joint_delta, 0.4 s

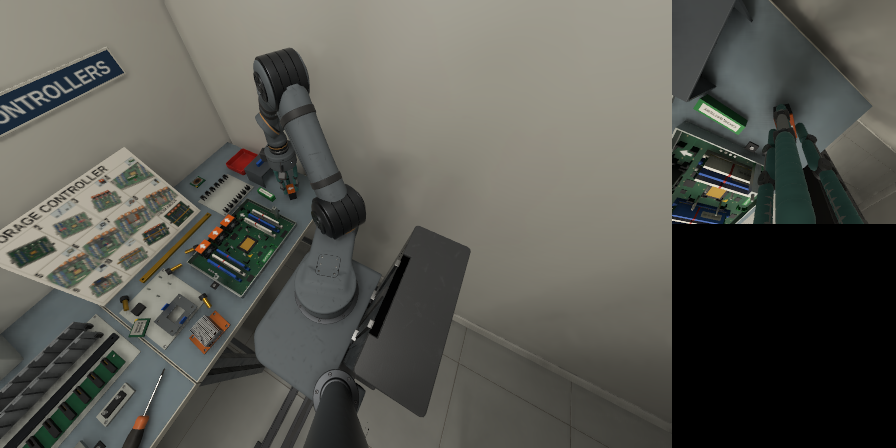R joints 71 -43 38 110 -10 38 -28, 425 -315 41, -1 0 -100, -17 -99 0, 36. Torso joints 790. Base. Camera -27 110 751, 25 -44 -86, -87 -49 0

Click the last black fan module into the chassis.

R511473443476474595505492 T501 B500500500
